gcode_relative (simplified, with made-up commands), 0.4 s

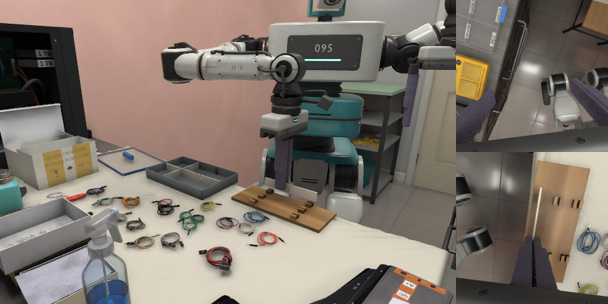R 431 -79 44, 1 0 -100, 89 -45 1, 2. L 315 265 182, 0 0 -100, 0 -100 0, 128. Camera 1098 -43 331, -92 -23 -31, -24 97 0

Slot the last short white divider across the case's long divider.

T1 G91 G1 X-10.1 Y-34.8 Z24.7 A0.2 B-0.3 C-12.2 S0.0
